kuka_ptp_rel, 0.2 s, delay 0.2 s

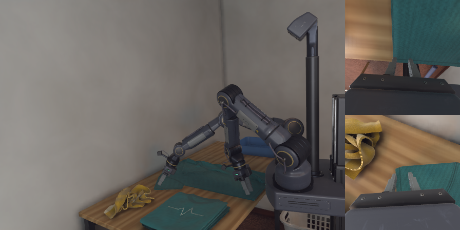R joints -20 83 -19 43 -2 26 2, 755 9 801, 53 16 -83, 28 -96 0, 32. L joints -29 57 4 116 -21 39 41, 260 14 797, -33 8 -94, -25 -97 1, 32. Torso joints 515. Base. Camera 88 1336 1404, 38 -91 -15, -92 -38 -8

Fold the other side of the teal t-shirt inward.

R: PTP_REL {A1 0.08, A2 -0.01, A3 0.11, A4 0.04, A5 0.04, A6 -0.15, A7 -0.10}
